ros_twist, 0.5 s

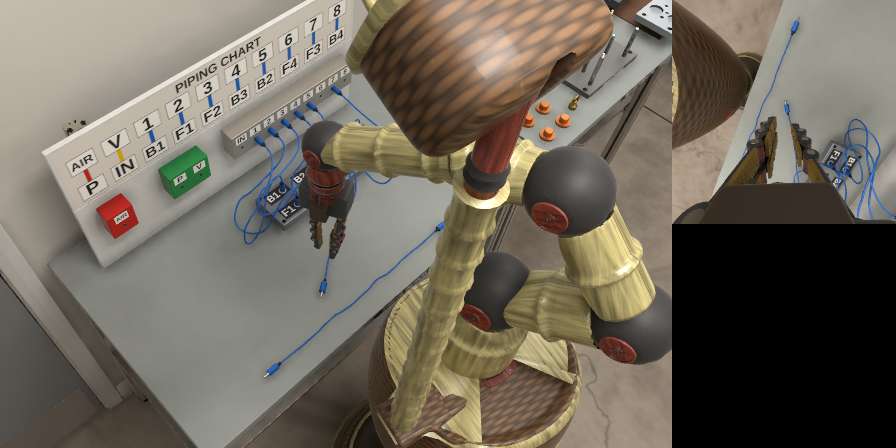R 335 134 186, -4 0 -100, 77 64 -3, 23. Base. Camera -272 497 1287, 48 -30 -83, -50 -87 2

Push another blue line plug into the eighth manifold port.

twist: {linear: {x: -0.016, y: 0.030, z: -0.167}, angular: {x: -0.02, y: -0.06, z: 0.23}}
gripper: {position: 0.023}
cmd_vel: {linear: {x: 0.000, y: 0.000}, angular: {z: 0.000}}
